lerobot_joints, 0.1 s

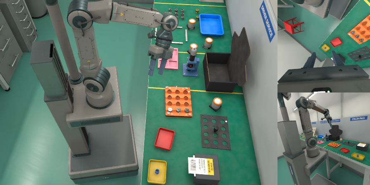R joints 24 -8 20 112 -27 91 58, 335 -118 358, -27 -48 -84, 79 38 -47, 54. Torso joints 442. Base. Camera 151 -828 1229, 9 57 -82, 99 -14 0
{"j1.pos": 24.2, "j2.pos": -8.2, "j3.pos": 19.6, "j4.pos": 111.9, "j5.pos": -27.2, "j6.pos": 90.7, "j7.pos": 57.9, "grip.pos": 49, "t1.pos": 442.3, "forward.pos": 0.0, "left.pos": 0.0, "turn_left.pos": 0.0}

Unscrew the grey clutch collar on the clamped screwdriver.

{"j1.pos": 22.4, "j2.pos": -3.5, "j3.pos": 23.6, "j4.pos": 107.1, "j5.pos": -23.3, "j6.pos": 89.9, "j7.pos": 76.9, "grip.pos": 49, "t1.pos": 442.3, "forward.pos": -0.1, "left.pos": 0.0, "turn_left.pos": 0.0}
